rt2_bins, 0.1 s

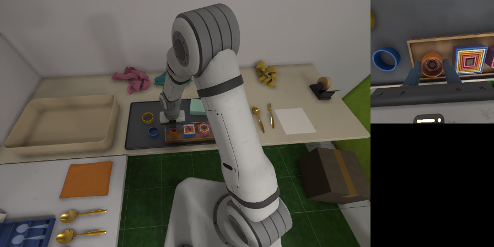R 416 297 854, 0 0 -100, 26 -97 0, 45. Camera -7 163 1559, 55 10 -83, 18 -98 0

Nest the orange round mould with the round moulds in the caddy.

0 128 128 126 128 128 128 175
